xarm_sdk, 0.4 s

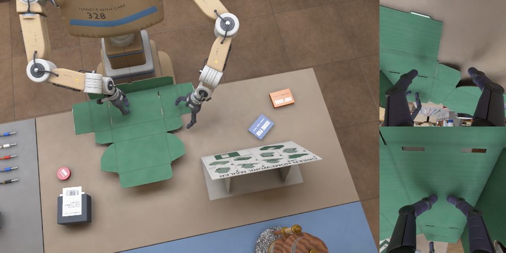R 375 -28 20, 7 26 -96, -100 1 -7, 18, tips 0 -19 146, 0 16 146. L 468 217 40, 6 -43 -90, 96 26 -6, 105, tips 0 61 146, 0 -61 147. Base. Camera 1040 119 1545, -32 7 -94, 20 98 1
right.set_servo_cartesian([374.8, -28.3, 19.5, -176.0, 14.9, -89.4])
right.set_gripper_position(125)
right.move_thumb(0.0, -18.9, 145.9)
right.move_index(0.0, 16.2, 146.1)
left.set_servo_cartesian([468.5, 216.6, 40.4, -176.3, 25.2, 106.7])
left.set_gripper_position(707)
left.move_thumb(0.0, 61.0, 145.8)
left.move_index(0.0, -60.6, 146.7)
base.move(0.0, 0.0, 0.0)

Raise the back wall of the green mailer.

right.set_servo_cartesian([374.4, -28.7, 7.6, -175.6, 14.8, -89.3])
right.set_gripper_position(263)
right.move_thumb(0.0, -19.1, 146.4)
right.move_index(0.0, 36.7, 152.1)
left.set_servo_cartesian([460.0, 178.2, 21.9, -176.2, 28.8, 106.7])
left.set_gripper_position(710)
left.move_thumb(0.0, 60.7, 146.4)
left.move_index(0.0, -60.9, 146.7)
